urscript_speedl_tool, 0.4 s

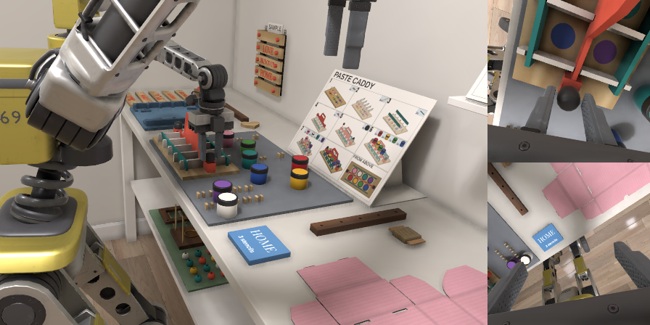R 146 80 648, 0 100 0, 4 0 -100, 110. L -67 419 1095, 0 100 0, 86 0 51, 34. Base. Camera 487, 2 37 93, 100 -6 0

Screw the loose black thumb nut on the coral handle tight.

speedl(in_tool([0.000, 0.000, 0.000, 0.00, 0.00, 0.00]), a=5) # right
rq_move(0) # right
speedl(in_tool([0.000, 0.000, 0.000, 0.00, 0.00, 0.01]), a=5) # left
rq_move(246) # left
set_base([0.000, 0.000, 0.000])
